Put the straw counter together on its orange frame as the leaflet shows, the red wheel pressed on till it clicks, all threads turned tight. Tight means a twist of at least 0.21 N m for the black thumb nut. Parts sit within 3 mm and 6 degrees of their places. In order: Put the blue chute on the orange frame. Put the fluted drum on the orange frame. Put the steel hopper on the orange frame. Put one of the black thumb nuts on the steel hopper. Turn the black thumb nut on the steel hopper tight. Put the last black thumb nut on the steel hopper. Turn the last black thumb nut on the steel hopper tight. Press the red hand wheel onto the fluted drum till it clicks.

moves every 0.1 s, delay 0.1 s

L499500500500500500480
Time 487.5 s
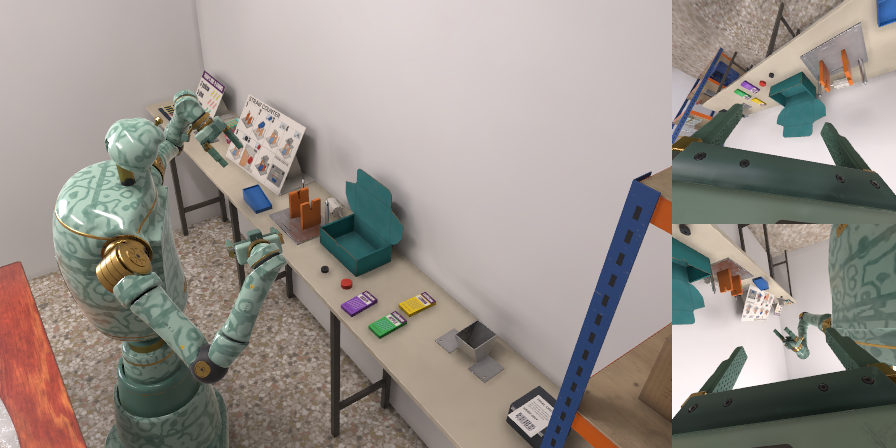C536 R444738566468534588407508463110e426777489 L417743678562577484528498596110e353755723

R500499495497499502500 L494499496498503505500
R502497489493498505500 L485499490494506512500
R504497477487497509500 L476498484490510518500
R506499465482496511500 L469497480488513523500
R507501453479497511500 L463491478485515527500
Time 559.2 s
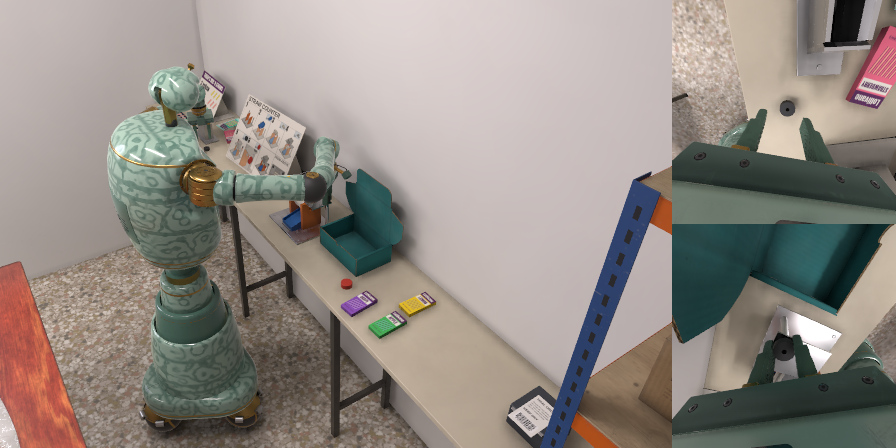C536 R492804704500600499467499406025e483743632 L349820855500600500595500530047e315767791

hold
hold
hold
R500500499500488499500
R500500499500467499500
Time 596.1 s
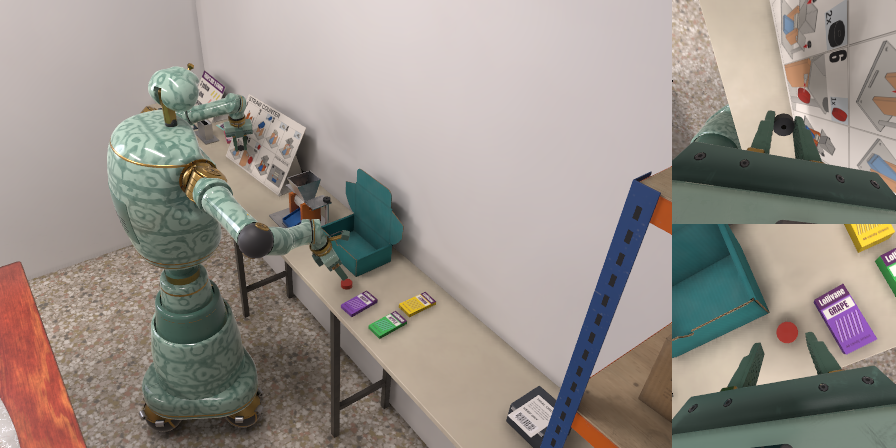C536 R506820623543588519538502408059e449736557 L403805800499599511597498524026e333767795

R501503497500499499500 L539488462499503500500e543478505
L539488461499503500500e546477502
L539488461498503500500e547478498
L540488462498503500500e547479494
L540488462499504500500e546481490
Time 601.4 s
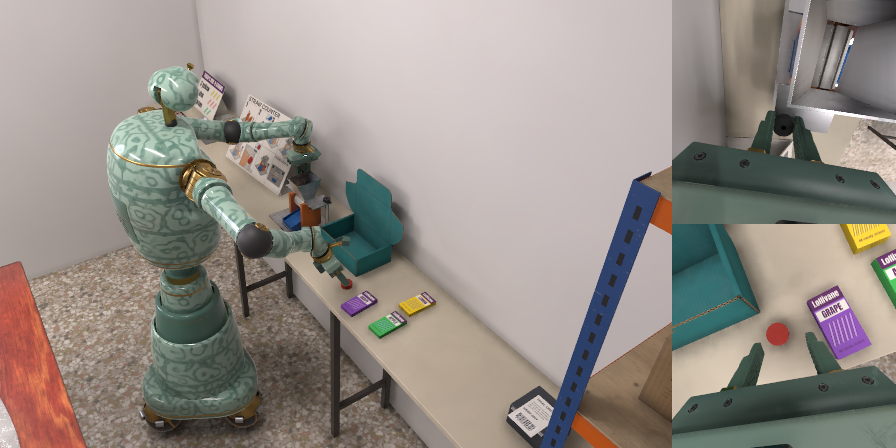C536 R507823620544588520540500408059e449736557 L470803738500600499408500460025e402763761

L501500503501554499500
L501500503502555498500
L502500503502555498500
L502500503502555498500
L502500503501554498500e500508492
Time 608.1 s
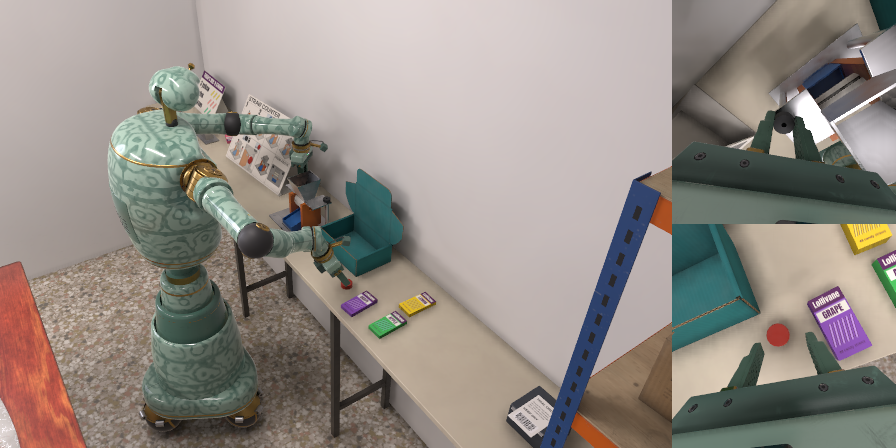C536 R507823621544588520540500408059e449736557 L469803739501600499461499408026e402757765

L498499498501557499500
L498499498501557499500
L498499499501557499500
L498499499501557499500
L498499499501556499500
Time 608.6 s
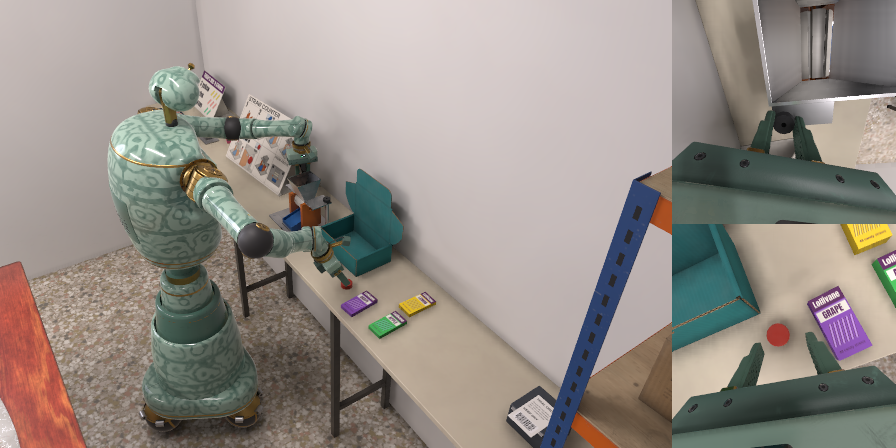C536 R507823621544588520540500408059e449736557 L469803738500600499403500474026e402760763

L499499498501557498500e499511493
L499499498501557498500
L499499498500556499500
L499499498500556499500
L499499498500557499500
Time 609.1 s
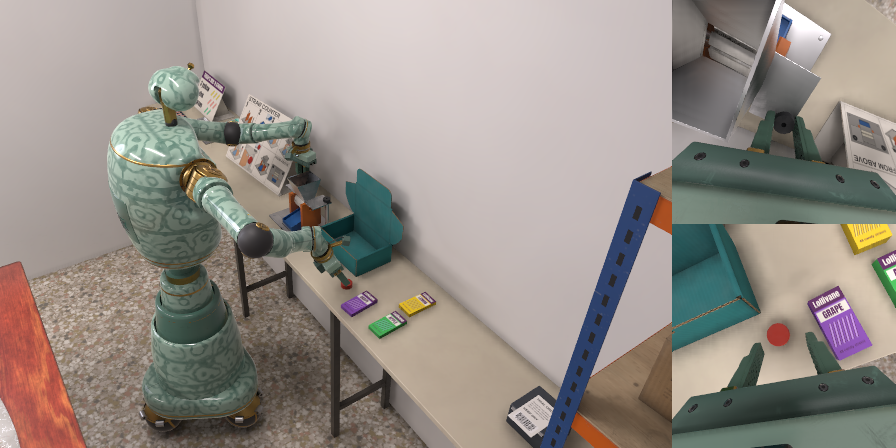C536 R507823621544588520540500408059e449736557 L469803738501600500433501575026e402764760

L499499498501557499500e500510492
L499499498501557499500
L499499498501557499500
L499499498501553499500e500500500
L499499498500534500500
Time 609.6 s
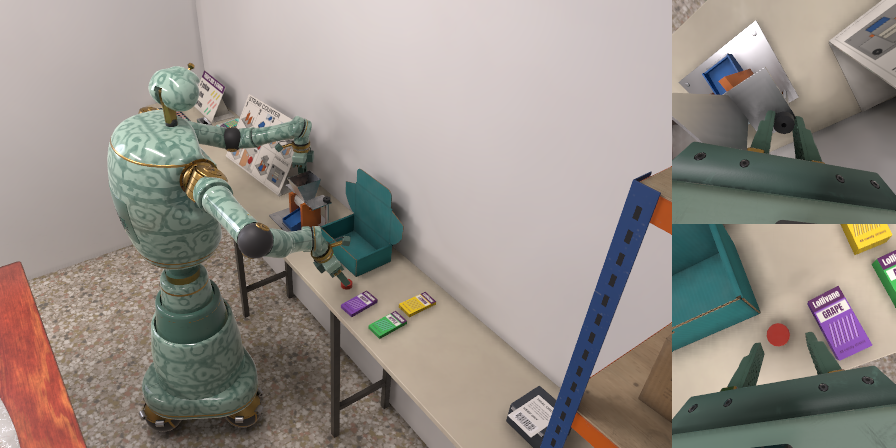C536 R507823621544588520540500408059e449736557 L469803739501600499528500596026e402768757

L499499498500514500500
hold
hold
L499499498500500500511
hold
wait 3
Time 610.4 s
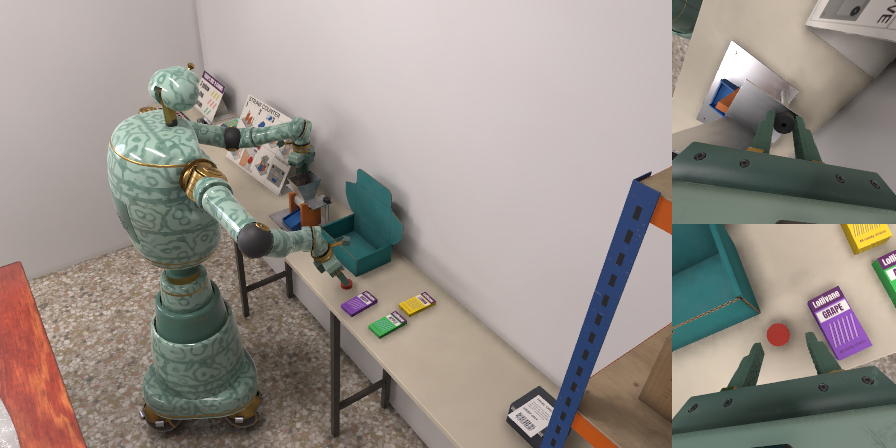C536 R507823621544588520540500408059e449736557 L469803739501600499555500584026e402768757

hold
L499500500500497500500
L499500500500478500500
L500500500499458500500
L500499500499447500500
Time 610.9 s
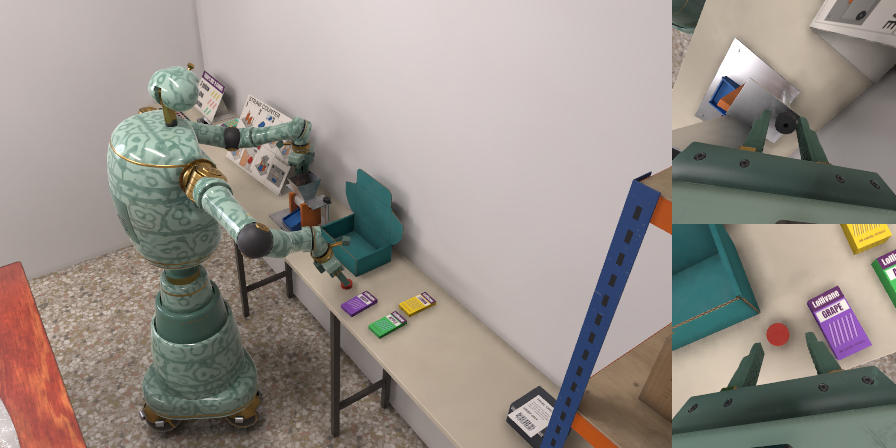C536 R507823621544588520540500408059e449736557 L469804738501600499545500590037e402768758

L499499500499444501500
L499499500499444501500
L500499500499444501500
L500499500499444500500e500495504
L499499500499444500500
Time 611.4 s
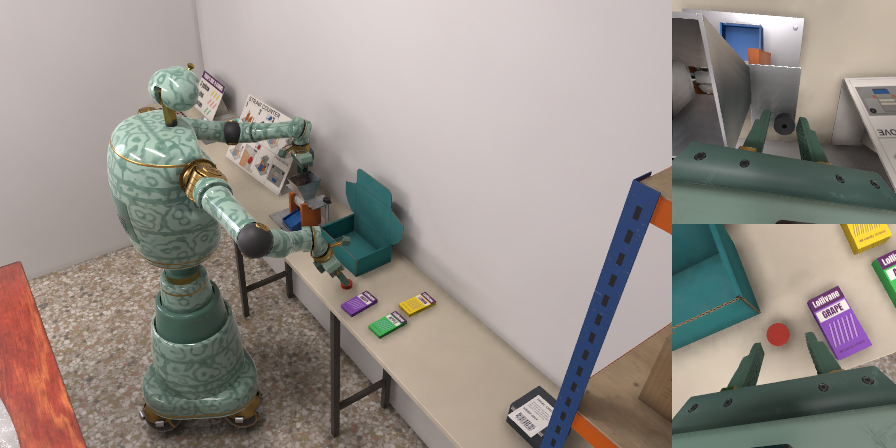C536 R507823621544588520540500408059e449736557 L469803738501600499450501587037e402763761

L499500500499444501500
L500499500499445501500
L500499500499445501500
L500499500499445500500
L499500500499444500500
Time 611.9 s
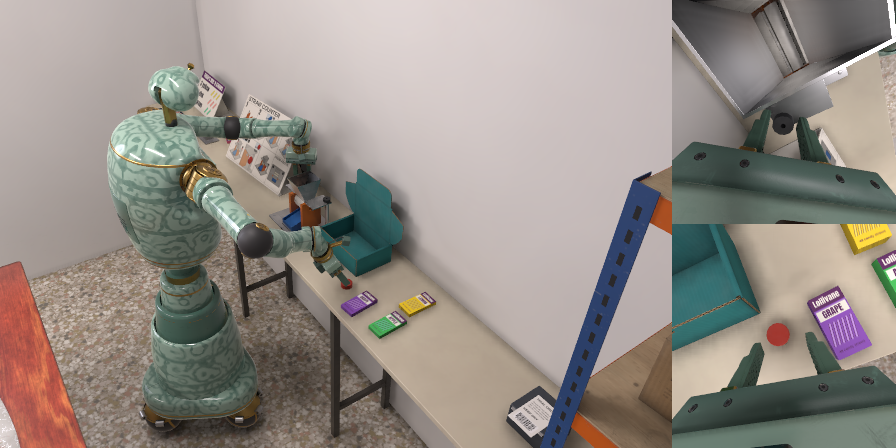C536 R507823621544588520540500408059e449736557 L469803738501600499400501504037e402759764

L499500500499444501500e500494503
L499499500498444501500
L500499499499444501500
L500499500499444501500
L500499500499445500500
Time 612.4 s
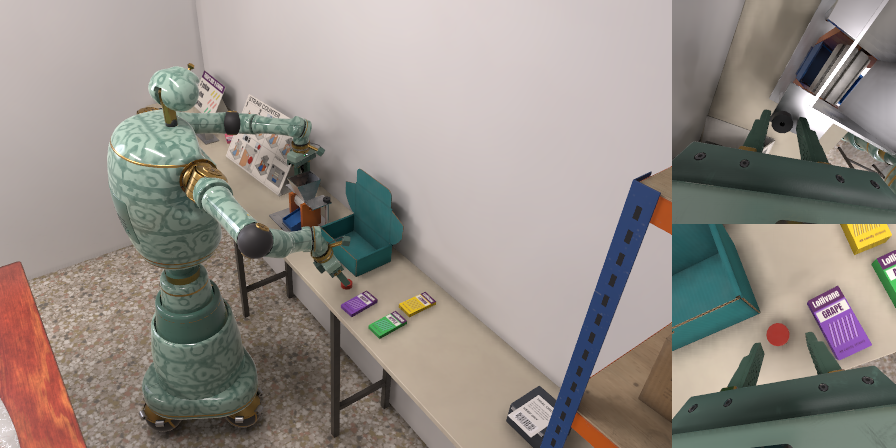C536 R507823621544588520540500408059e449736557 L469803738501600499444500417037e402755766

L499499500499445500500
L499500500499444501500
L500499500499444501500
L500499500499444500500
L500499500499444500500e500493502
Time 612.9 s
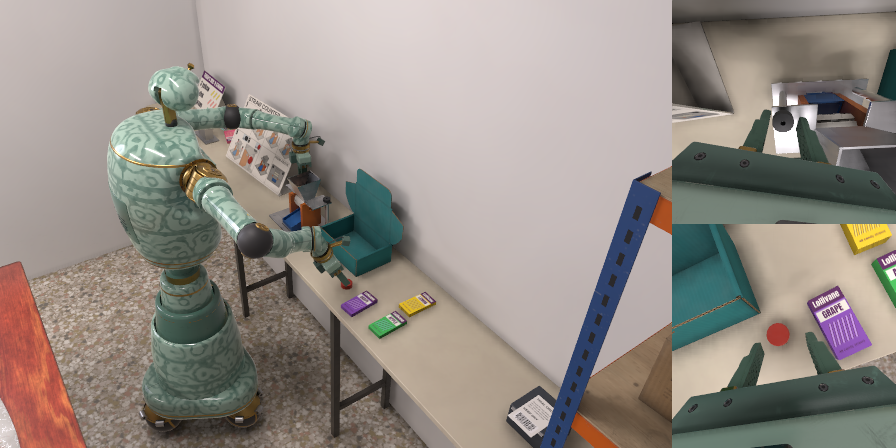C536 R507823621544588520540500408059e449736557 L469804738501600500539499408037e402749767

L499499500499445500500
L499500500498445501500
L500499500499448500500
L500499500499466500500
hold
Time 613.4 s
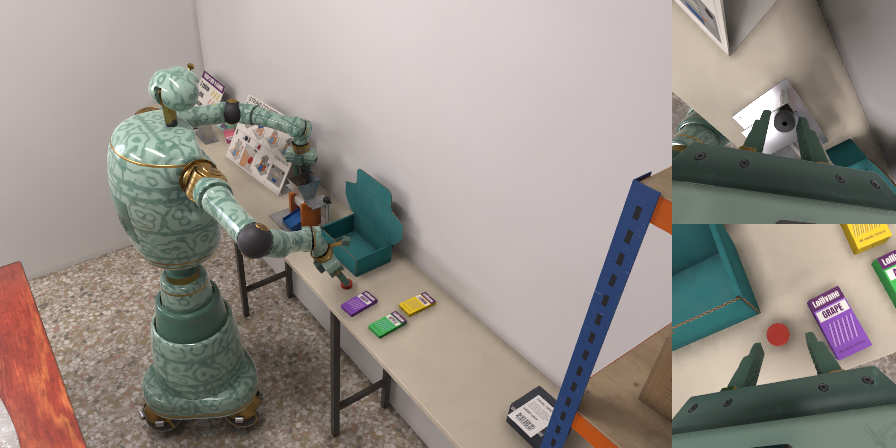C536 R507823621544588520540500408059e449736557 L469803738501600499598499483037e403744768

hold
hold
L500500500500500500477
L500500501500504500500
L499500501501523500500
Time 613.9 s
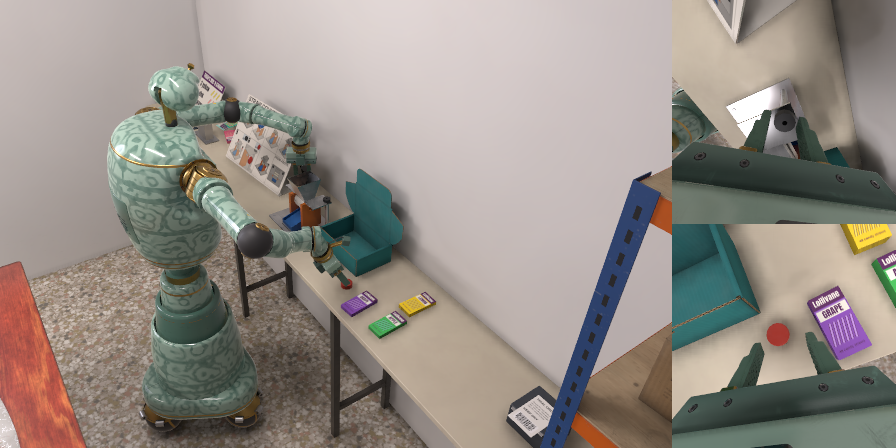C536 R507823621544588520540500408059e449736557 L469803738501600499600499494028e403744769

L499500501501543499500
L499500501501553499500
L500500501501556499500
L500500500501556499500
L500500500501556499500
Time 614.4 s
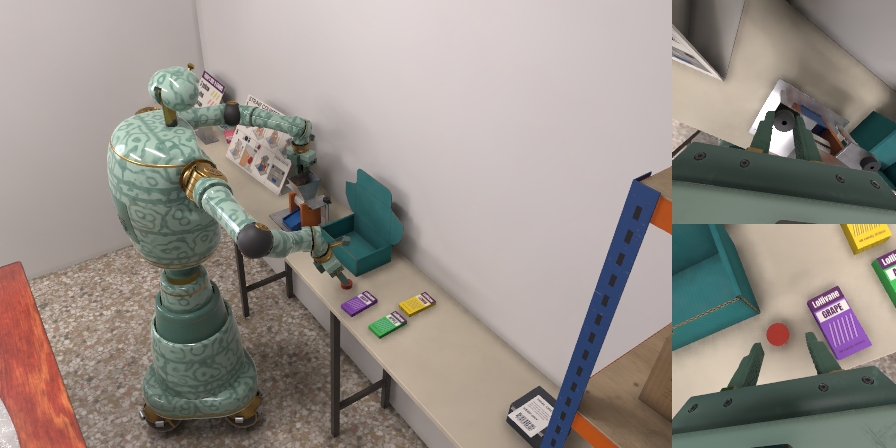C536 R507823621544588520540500408059e449736557 L469803738501600499578499438027e402747768

L500500500501556499500
L501500500501556499500
L501500500501555498500
R500500500 L501500499501555498500
L501500499501556499500
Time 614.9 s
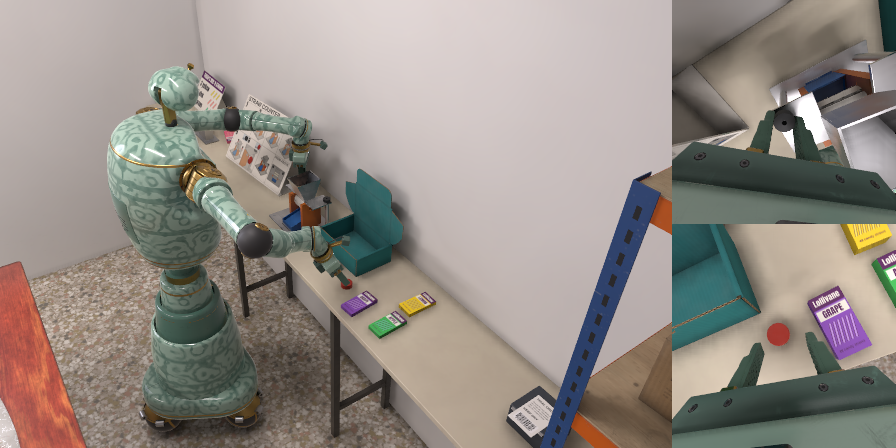C536 R507823621544588520540500408059e449736557 L469803739500600499479499402027e402752767

L500500499501556499500e500512494
L500500498501556498500
L500500498501556498500
L500500498501556498500
L500500497501555499500
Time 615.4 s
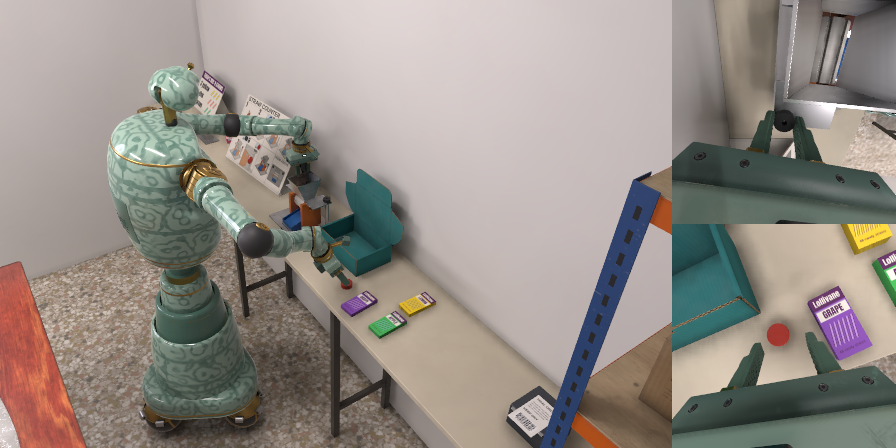C536 R507823621544588520540500408059e449736557 L469803739500600499406500465027e402758765

L499500497501555499500
L499500497501556498500
L498500497500557498500
L498500497500556499500e499512494
L498500497500556499500
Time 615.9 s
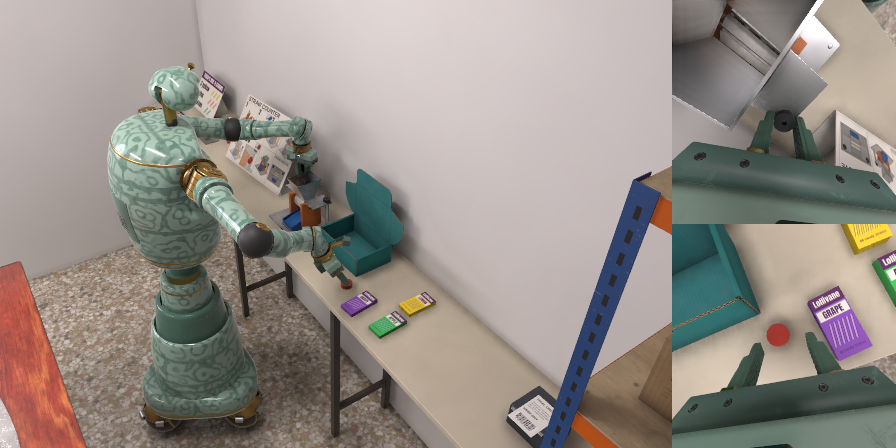C536 R507823621544588520540500408059e449736557 L469803739501600500421501561027e402761762

L498500498500556499500
L497500498500556499500
L497500498501556500500
L497500499501556500500
L497500499501552500500
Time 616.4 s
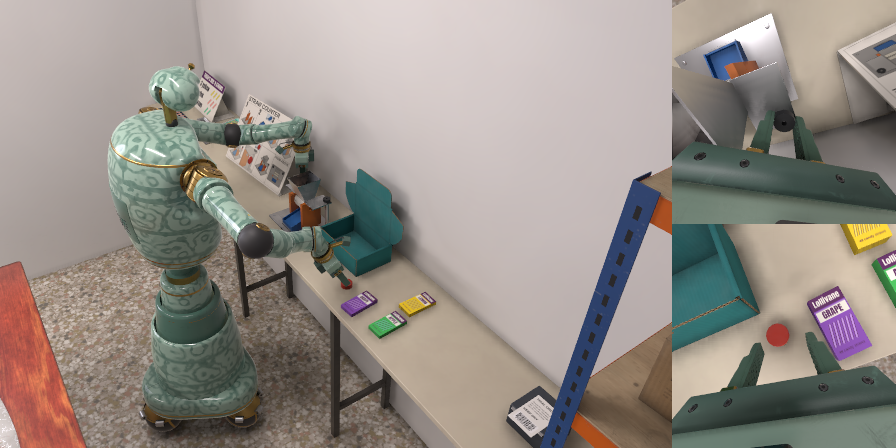C536 R507823621544588520540500408059e449736557 L470803739501600499509500600027e402766759

L497499499501534500500e500507494
hold
L497499500500502500500
hold
L497499500500500500510
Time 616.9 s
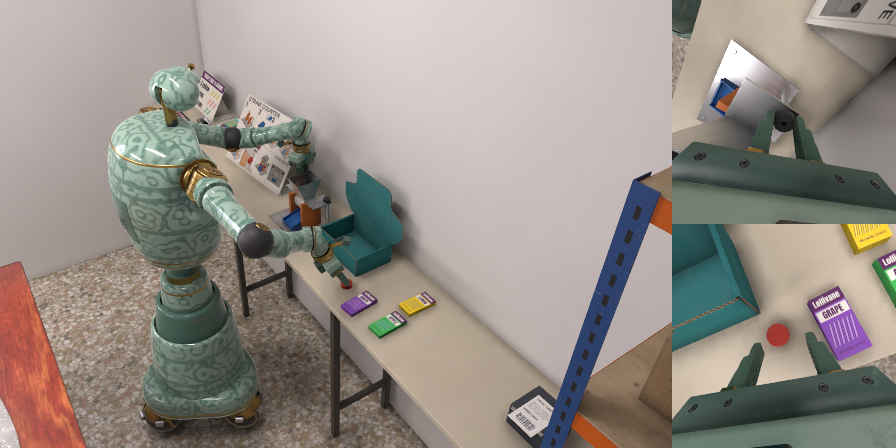C536 R507823621544588520540500408059e449736557 L470803738501600499556500583027e402768757

hold
hold
hold
hold
L500500500
L501500500500496500500
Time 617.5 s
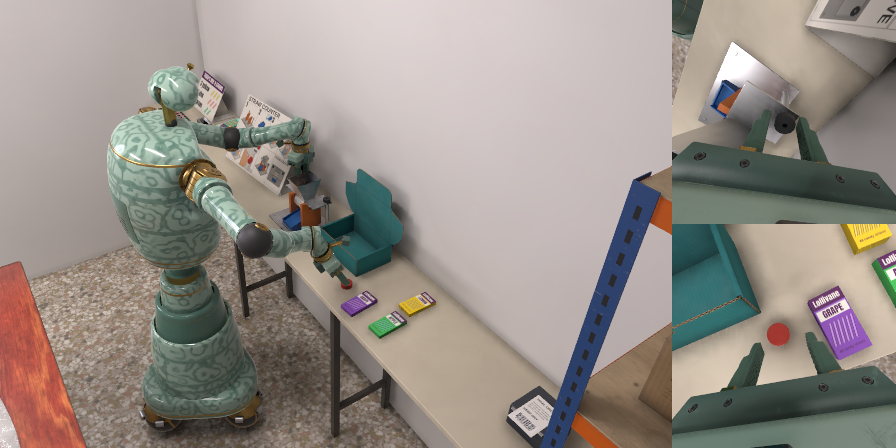C536 R507823621544588520540500408059e449736557 L469803738501600499556500583037e401768758

L500500499500477500500
L499499500500457501500
L499499500499446501500
L500499500499444501500
L500499500499444500500
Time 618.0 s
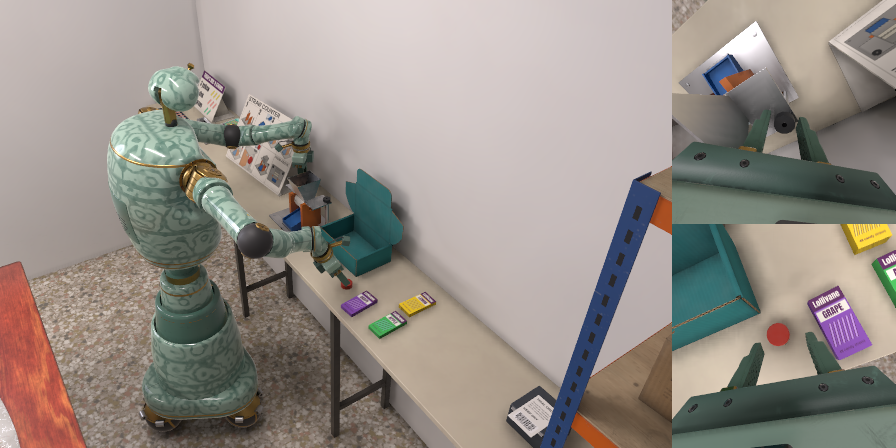C536 R507823621544588520540500408059e449736557 L469803738501600499508500600037e402766759

L499500500499444500500
L499500500499445500500e499495504
L499499500499445501500
L500499500499444501500
L500499500499444501500
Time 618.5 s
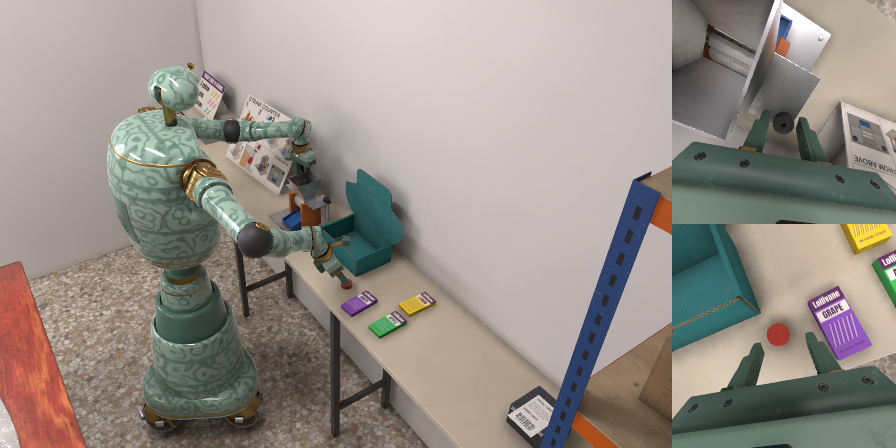C536 R507823621544588520540500408059e449736557 L469804738501600499420501560037e402762762

L500499500499445500500
L499499500499445500500
L499500500499444501500
L500500500498444501500e501494503
L500499500499445500500
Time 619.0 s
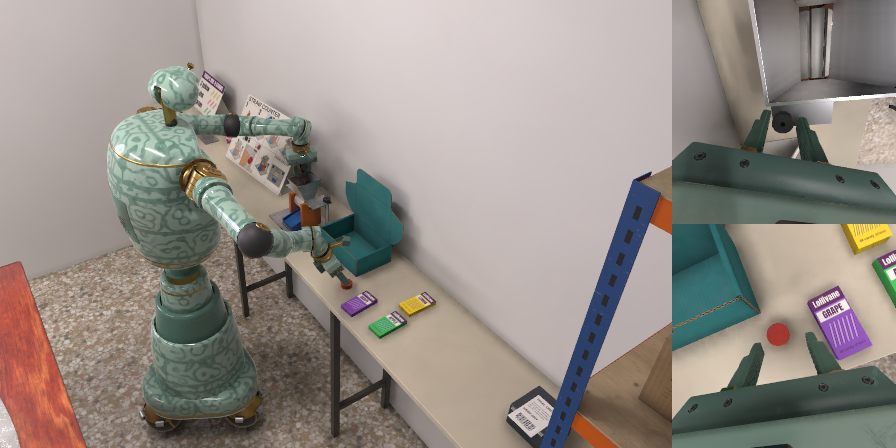C536 R507823621544588520540500408059e449736557 L469804738501600500407501464037e402757765

L499499500499444501500
L499499500499444501500
L500500500499444501500
L500499500499444500500
L500499500499444500500
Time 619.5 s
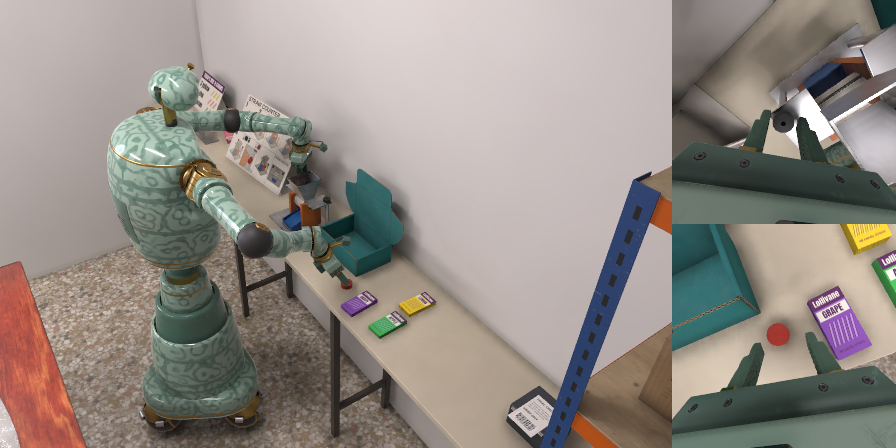C536 R507823621544588520540500408059e449736557 L469804738501600500480500402037e402752767

L499499500499444500500e500493502
L499499500498445501500
L499499500498445501500
L500499500499444500500
L500499500499444500500
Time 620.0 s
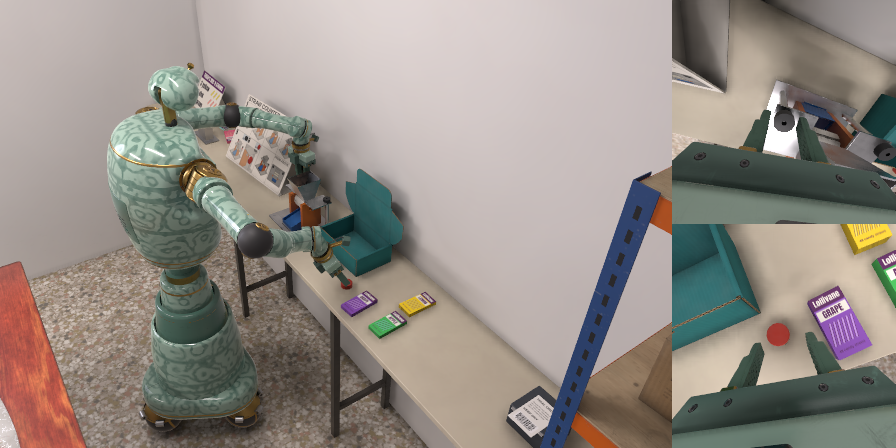C536 R507823621544588520540500408059e449736557 L469803738501600499572499431037e402748768

L499500499499448501500
L499499500499467501500
L500500500500488500500
L500499500
L500499499500500500500
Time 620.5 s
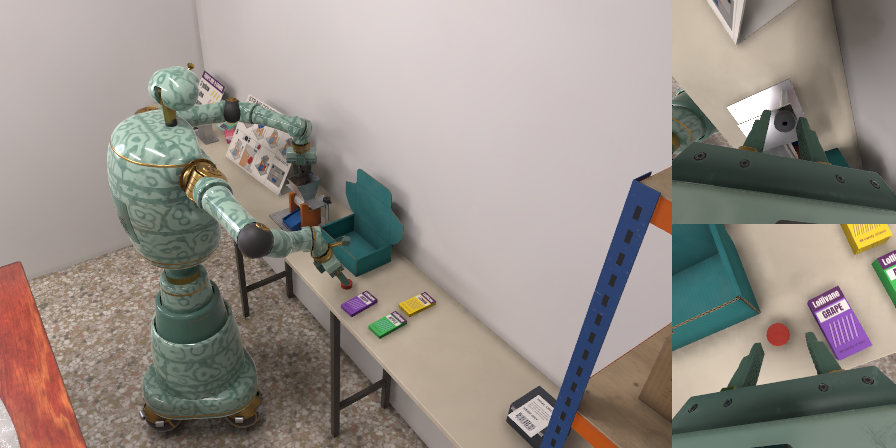C536 R507823621544588520540500408059e449736557 L469803738501600499600499494037e403743768

L499499500
L500500500500500500477
L500500501
L500500501500504500500
L500500501500523499500
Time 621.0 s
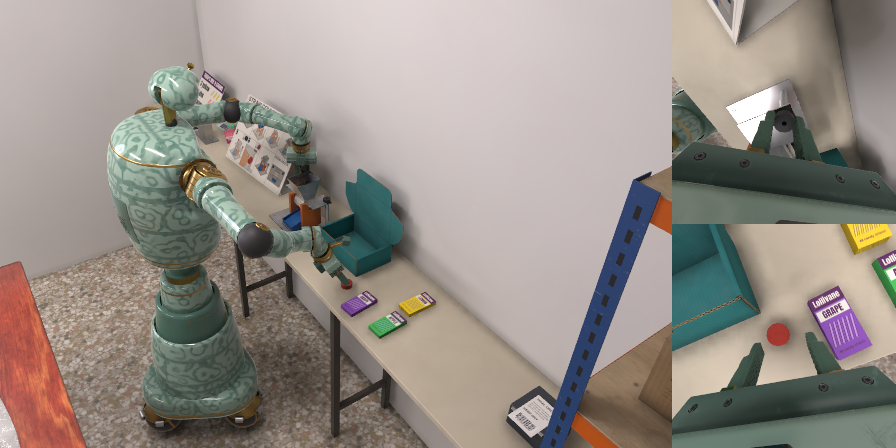C536 R507823621544588520540500408059e449736557 L469803738501600499600499494026e403743768

L500500501501543499500
L500500501501554499500
L500500501501555499500
L500500501501555499500
L500500501501556499500
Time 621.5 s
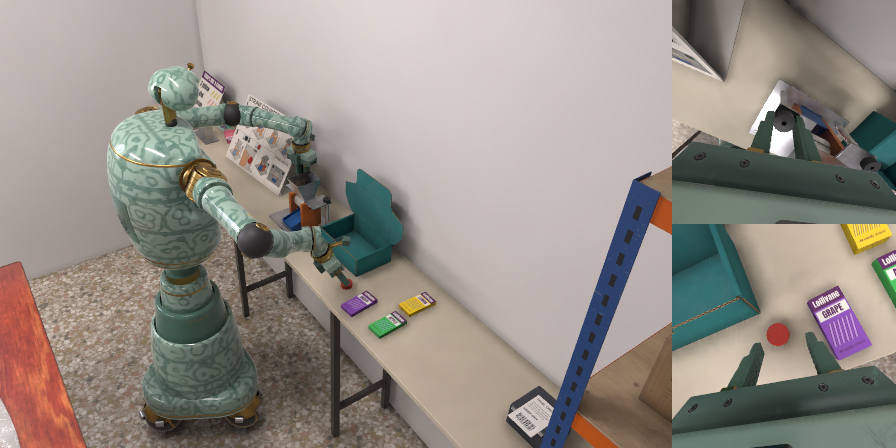C536 R507823621544588520540500408059e449736557 L469803738500600499572499430026e402747768

L500500501501556499500
L500500501501556498500
L500500501501556498500
L500500500501556499500e499513496
L500500500501556499500
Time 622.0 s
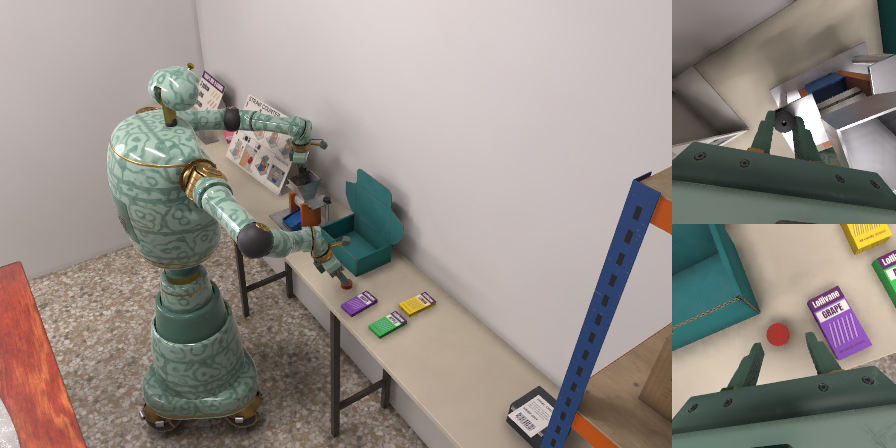C536 R507823621544588520540500408059e449736557 L469803739501600499479499402025e402752767

L500500500501555499500
L500500501502556499500
L500500501502556498500
L500500501502556498500
L499500501502556498500
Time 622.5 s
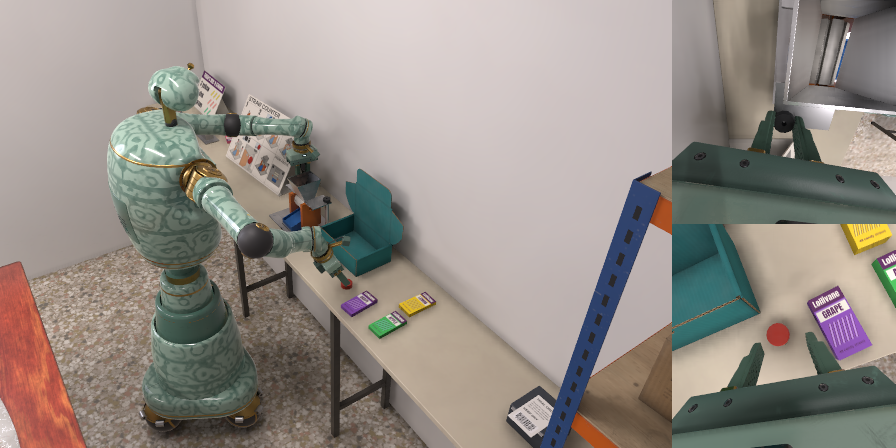C536 R507823621544588520540500408059e449736557 L469803739500600498406500465025e402757765

L499500500501555498500
L499500500501555498500
L499500500501556498500e499512495
L499500500501556497500
L499499500501556498500
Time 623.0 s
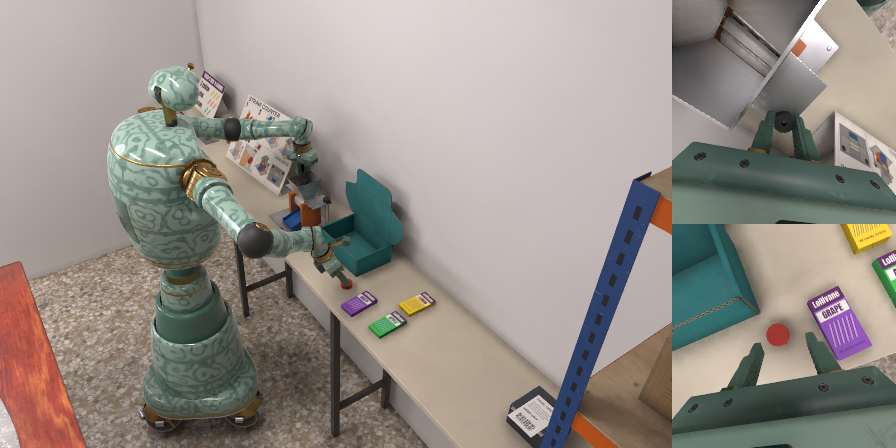C536 R507823621544588520540500408059e449736557 L469804739500600499420500560025e402761762

L499499500501556498500
L499500500500556498500
L499499501500556498500
L499499501500556498500
L499499501501552499500e499509493
